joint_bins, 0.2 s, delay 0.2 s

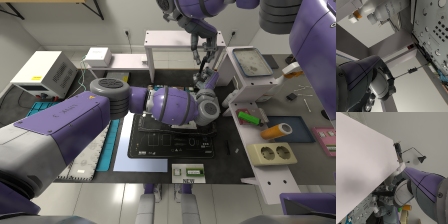R joints 132 2 -124 54 98 -115 103, 543 -138 205, -53 -17 -83, 30 -96 1, 21, tips 15 29 125, 23 64 125, 6 65 125, -10 40 66. L joints 90 -2 -104 89 -30 -86 20, 549 -135 138, 90 43 -11, -44 89 -9, 0, tips 17 -40 106, 18 -57 108, 7 -44 63, -10 -43 56. Torso joints 381. Base. Head 0 63. Camera 164 0 500, 46 0 -89, 0 -100 0

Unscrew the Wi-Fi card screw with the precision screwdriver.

128 128 128 128 128 128 128 23 128 129 128 127 127 128 128 128 128 128 128 128 128 128 128 128 128 128 128 0 128 128 128 128 128 128 128 128 128 128 128 128 128 128 128 128 128 128
